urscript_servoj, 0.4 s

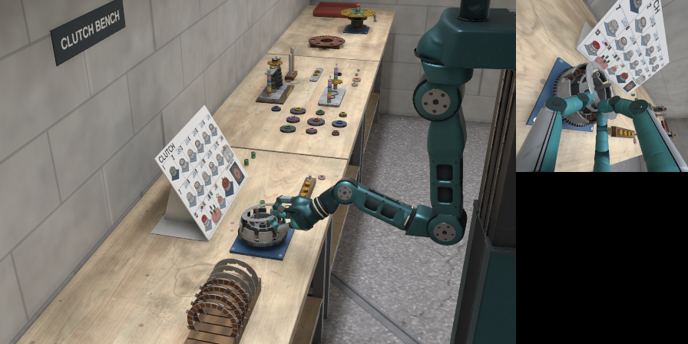R joints 14 -16 123 21 -58 58, 469 -117 971, 73 -54 -41, -35 -82 46, 13, tips 0 -21 153, 2 1 143, -18 11 153. Torso joints 760. Base. Camera 304 1362 1905, 13 -87 -47, -99 -13 -2
servoj([0.2501, -0.2765, 2.1388, 0.3651, -1.0168, 1.0156])
rq_move(233)
set_thumb([0.000, -0.021, 0.153])
set_index([0.002, 0.001, 0.143])
set_middle([-0.018, 0.011, 0.153])
set_torso([0.760])
set_base([0.000, 0.000, 0.0000])

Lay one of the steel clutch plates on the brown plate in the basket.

servoj([0.2588, -0.2793, 2.1181, 0.3835, -0.9933, 0.9893])
rq_move(227)
set_thumb([0.000, -0.019, 0.152])
set_index([-0.010, -0.005, 0.133])
set_middle([-0.017, 0.010, 0.152])
